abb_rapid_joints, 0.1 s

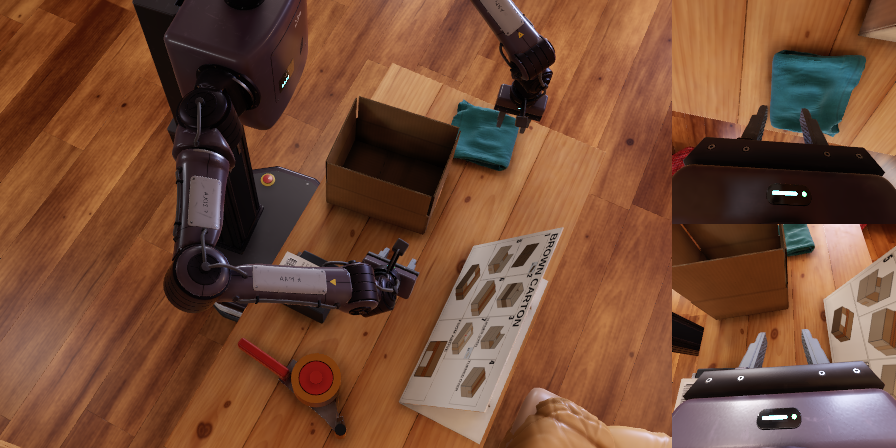R joints 99 72 -122 103 -38 34 -138, 458 -224 191, 5 71 -71, 100 -7 0, 50. L joints 91 25 -126 59 -60 18 -139, 600 251 98, 0 0 -100, -100 -5 0, 47. Torso joints 794. Base. Camera 535 -817 1624, -15 39 -91, 94 35 0
T_ROB_R: MoveAbsJ [99.2,72.4,-122.3,103.1,-38.0,33.8,-138.2], vmax, fine, tool0;
T_ROB_R: g_MoveTo 49.9;
T_ROB_L: MoveAbsJ [91.5,24.8,-125.7,59.0,-59.8,18.3,-138.6], vmax, fine, tool0;
T_ROB_L: g_MoveTo 46.8;
Set_torso [794.3];
Set_base [0.0,0.0,0.0];

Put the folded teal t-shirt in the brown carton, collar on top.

T_ROB_L: MoveAbsJ [88.6,22.7,-126.3,55.0,-57.9,18.8,-139.1], vmax, fine, tool0;
T_ROB_L: g_MoveTo 49.8;
Set_base [-0.1,0.1,0.0];
